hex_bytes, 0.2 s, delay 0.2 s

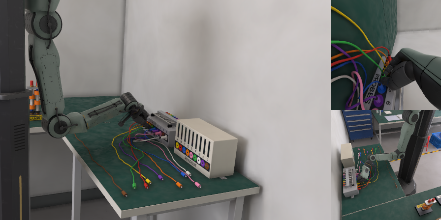R -38 610 1951, 68 67 30, -37 -4 93, 0, tips 19 44 148, 22 69 150, 9 55 76, -14 52 68. Base. Camera 663, 2 26 97, 100 -8 0

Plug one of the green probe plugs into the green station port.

80C8097E7800800800FFF800800800800800800800800800800800800800800800
